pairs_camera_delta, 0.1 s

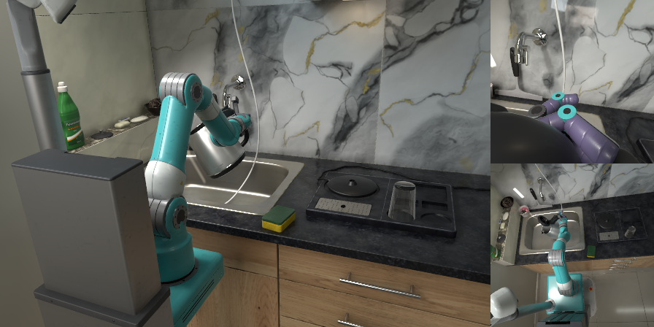R 12 -170 1398, 33 -36 87, 92 -8 -38, 0, tips 0 1 109, 10 -29 44, -10 -28 44. Camera 594, -5 -93 -36

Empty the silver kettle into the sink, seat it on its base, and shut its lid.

position x=-5 y=-1 z=+1 rotation rx=-0.9 ry=-1.1 rz=+0.7 thumb thumb_x=+0 thumb_y=-2 thumb_z=+0 index index_x=+0 index_y=+26 index_z=-21 middle middle_x=+0 middle_y=+45 middle_z=-24
